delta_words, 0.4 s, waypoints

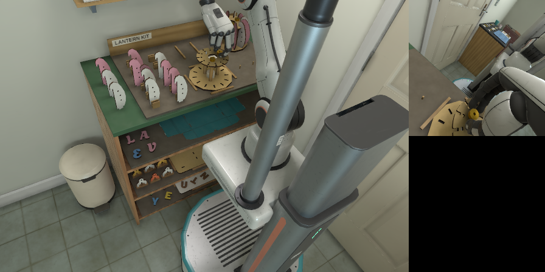R 113 689 1102, 1 100 0, 63 0 -78, 24, tips 21 43 177, 34 88 178, 9 88 178, -14 60 81, -31 59 73. Base. Camera 1699, 5 75 65, 100 -7 0

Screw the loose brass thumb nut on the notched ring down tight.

R up 2 near 1 ccw 12 open 2t500500500i500501500m500502500r500497508l502496508 B500500500
